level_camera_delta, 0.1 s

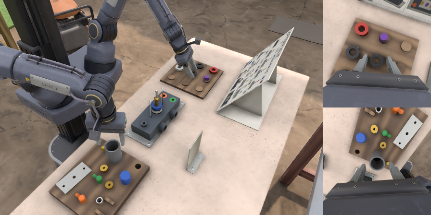R -158 673 472, 0 100 0, -100 0 4, 66. L 161 772 951, 48 87 -15, -30 0 -95, 54. Base. Camera 806, 1 73 68, 100 -1 0

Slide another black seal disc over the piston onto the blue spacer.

R500500500 L500500500500500500473 B500500500
